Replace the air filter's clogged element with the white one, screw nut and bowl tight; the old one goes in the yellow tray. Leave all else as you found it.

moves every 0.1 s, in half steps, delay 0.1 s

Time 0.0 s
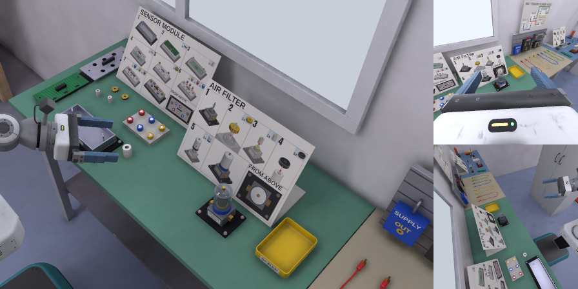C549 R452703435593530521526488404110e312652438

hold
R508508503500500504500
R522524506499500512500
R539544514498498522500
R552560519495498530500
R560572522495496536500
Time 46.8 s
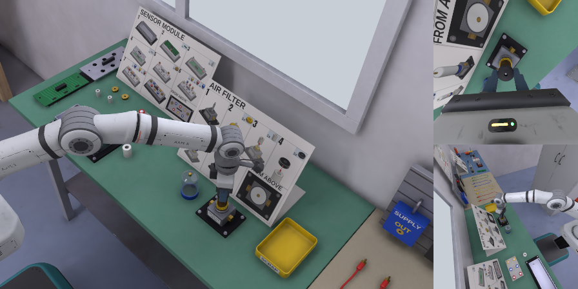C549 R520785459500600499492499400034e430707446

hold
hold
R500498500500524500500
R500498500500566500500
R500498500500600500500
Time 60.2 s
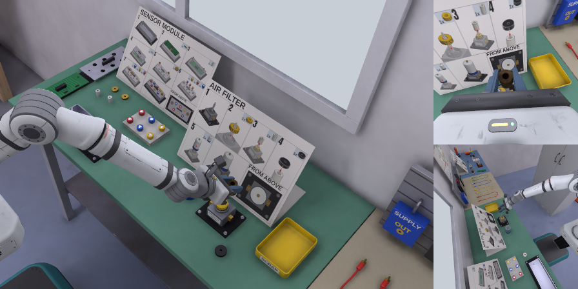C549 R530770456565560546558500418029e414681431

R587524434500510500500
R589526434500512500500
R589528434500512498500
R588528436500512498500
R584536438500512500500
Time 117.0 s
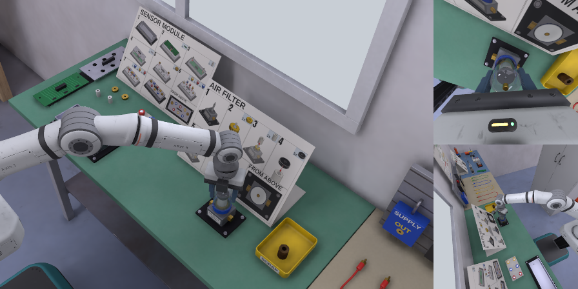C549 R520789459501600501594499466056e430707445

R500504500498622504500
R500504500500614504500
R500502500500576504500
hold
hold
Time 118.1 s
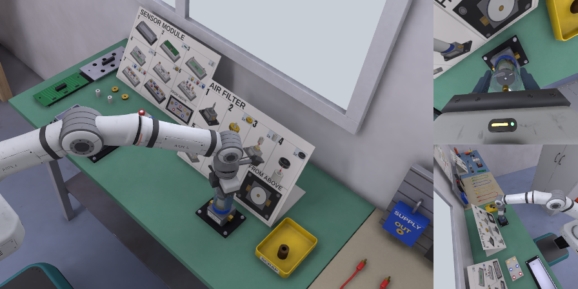C549 R520790459501600500536500407064e431708446

R498498500500430500500
R500498500502396500500
R500498500502382500500
R500498500502380500500
R500500500500378500500
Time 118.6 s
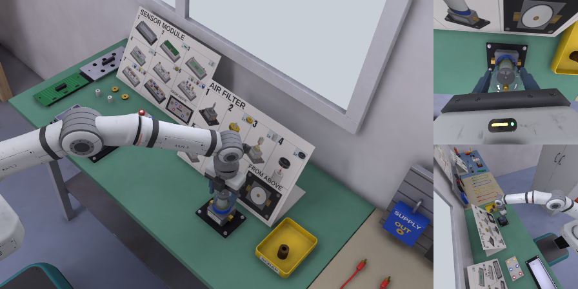C549 R520789459500600500588500453064e431708446

R500498500500378500500
R500500500502380500500
R500500500502380500500
R500500498502380500500
R500498500502378500500
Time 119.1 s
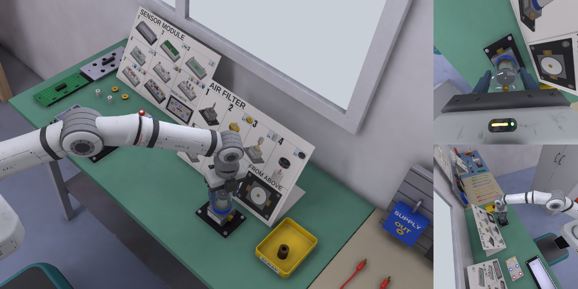C549 R520789459500600500585500552064e431708446

R500498500502378500500
R500500500502380498500
R498500500500380498500
R498498500500380500500
R500498500500378500500
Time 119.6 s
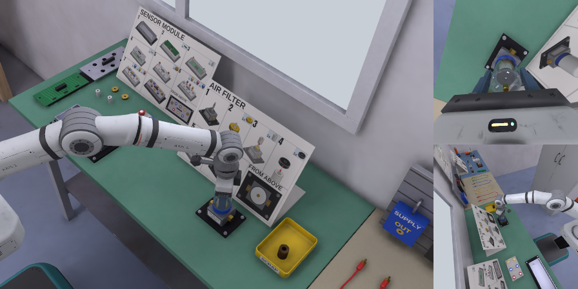C549 R520789459501600500498500600064e431708445

R500500500502378500500
R500500498502380500500
R500498500500380500500
R500500500500380498500
R500500500502378500500
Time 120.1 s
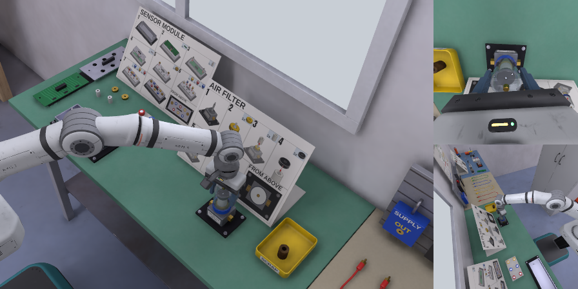C549 R520789459500600500413500549064e431708446

R498498498502380500500
R500500500500380500500
R500498500500380498500
R500500500502378498500
R500498500502378500500
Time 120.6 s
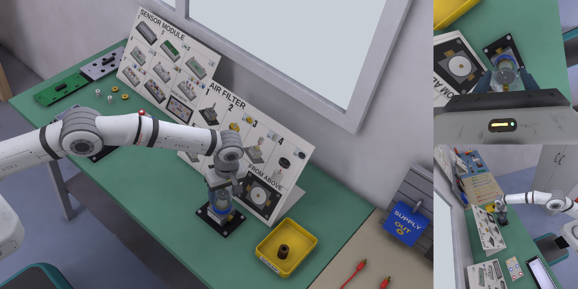C549 R520789459500600500414500449064e431708446

R500500500502380500500
R500500502500380500500
R500500500500404500500
R500498500500448500500
hold
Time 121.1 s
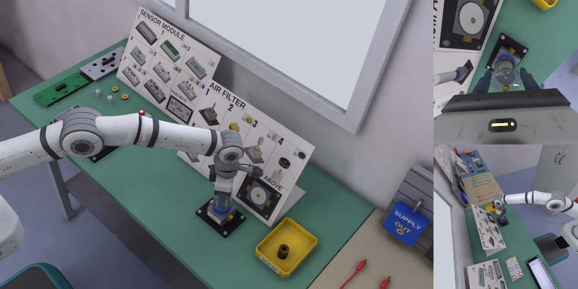C549 R520789459500600499490499401064e431708446

hold
hold
R498500500500500500460
R498500500500500500460
R500500500500500500460
hold
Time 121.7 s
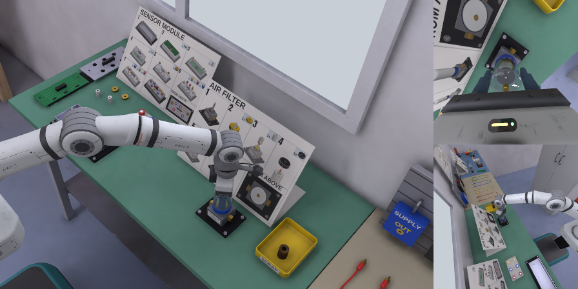C549 R520789459500600500492500400064e431708446

hold
hold
R498498498500500500460
R500498500500500500460
R500498500500500500490
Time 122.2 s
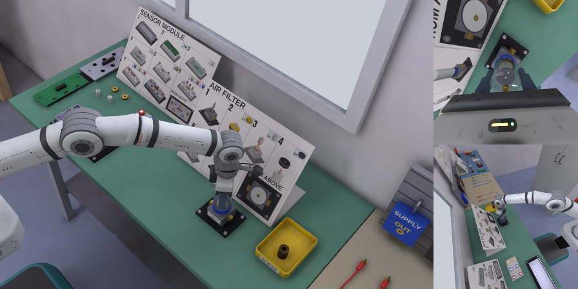C549 R520789459500600500492500400056e431708446

R500498500500500500490
R500498500500524500490
R500498500500568500500
R500500500500606500500
R500500500498620500500
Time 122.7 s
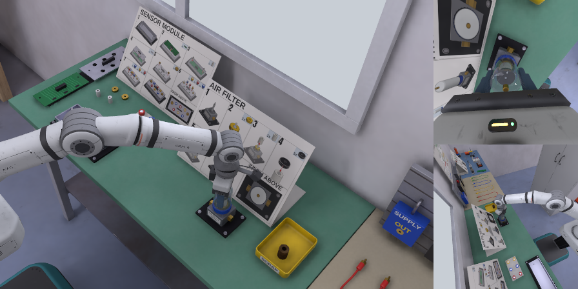C549 R520789459500600500464500407056e431708446

R500498500498620500500
R500498500498620500500
R500498500498620500500
R500498500498622502500
R498498500498622502500
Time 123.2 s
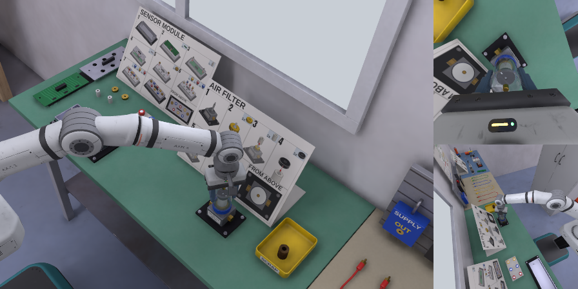C549 R520789459501600501401501484056e431708445

R498498500498622502500
R498498500498620504500
R498498500498620504500
R498498500498620504500
R498498500498622504500
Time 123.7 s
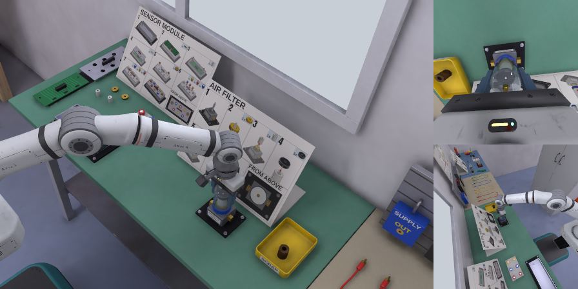C549 R520789459501600500436501577056e430707445

R498498500500622504500
R498498500500622504500
R500498500500620502500
R500498500500620502500
R500498500500620502500
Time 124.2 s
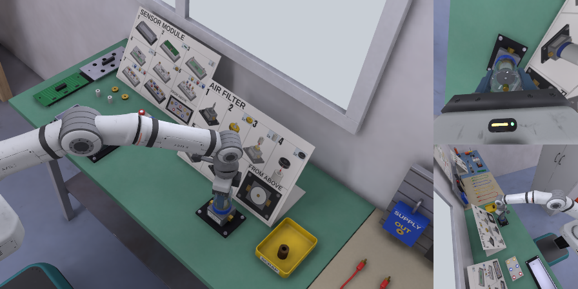C549 R520789459501600500534500594056e430708446

R500498500500622502500
R500498500500622502500
R498498500500622502500
R498498500500620502500
R498498500500620502500
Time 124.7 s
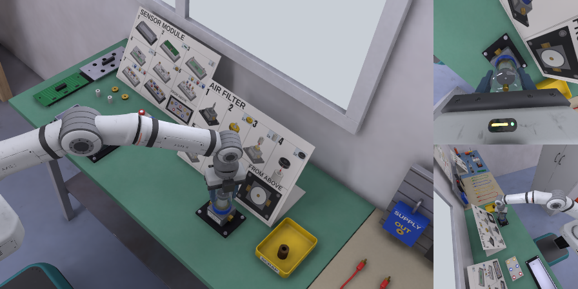C549 R520790459501600500598499517056e430708446

R498498500500620502500
R498498500500622502500
R498498500500622502500
R498498500500622502500
R498498500500596502500
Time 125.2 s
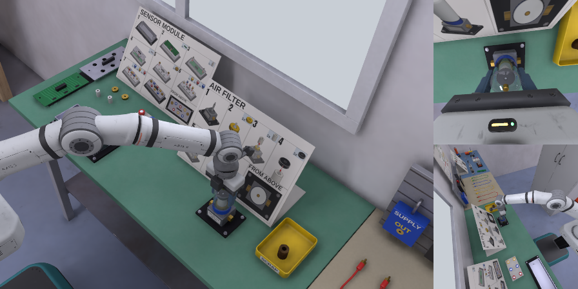C549 R520790459501600500565499424056e430708446

R498498500500552502500
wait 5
R498496500
hold
hold
R498496500502500502510
R498496500502500502508
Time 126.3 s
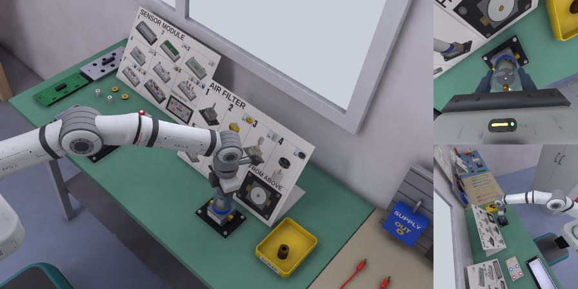C549 R520790459501600499536499407056e430708446

hold
hold
R498502498500474502500
R498500498500430500500
R500500500500394500500
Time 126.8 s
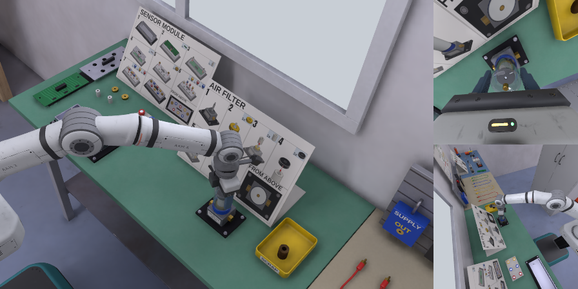C549 R520789459500600500541500409064e431708446

R500500500502382500500
R500500500502380500500
R500500500502380500500
R500498500502378498500
R500500500502378500500
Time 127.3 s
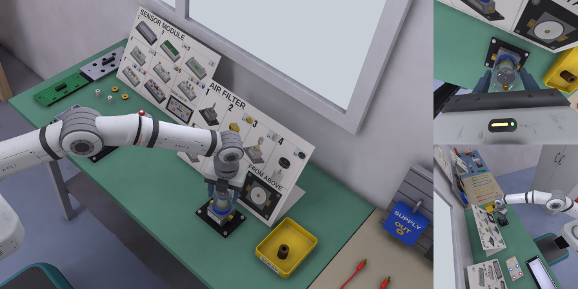C549 R520789459500600500598500482064e431708446

R500500500500378500500
R500500500500378500500
R500500500502380500500
R500498500502380500500
R498500500502380500500
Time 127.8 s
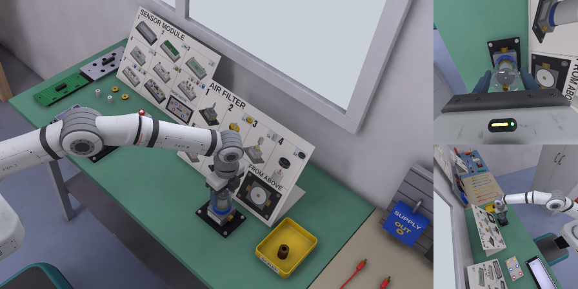C549 R520789459500600500564500577064e431708446

R498500500502378498500
R500500500502378498500
R500500498500378500500
R500500500500380500500
R500500500500380500500
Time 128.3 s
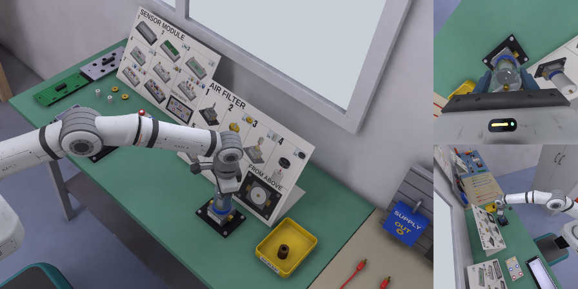C549 R520789459500600500466500594064e431708445

R500498500502378500500
R500500500502378500500
R500500500500404498500
R500500500500448498500
R498498500
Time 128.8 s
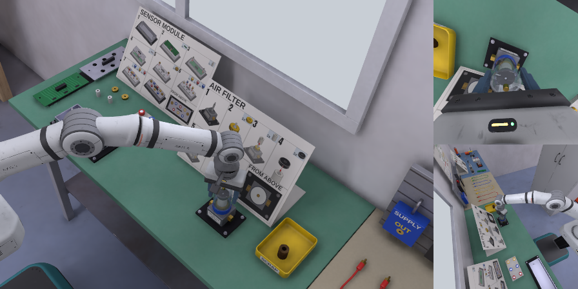C549 R520790459500600500403500523064e431708446

hold
hold
R500498500500500500460
R500498500500500500460
R500500500500500500460
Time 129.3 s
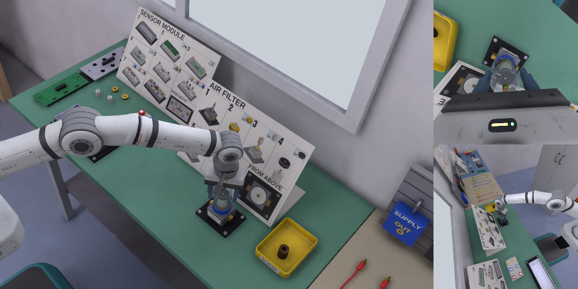C549 R520789459500600500401500516064e431708446

R500500500500502500460
R498500500500500500490
R498500500500500500490
R498500500500508500490
R498500500500544500500
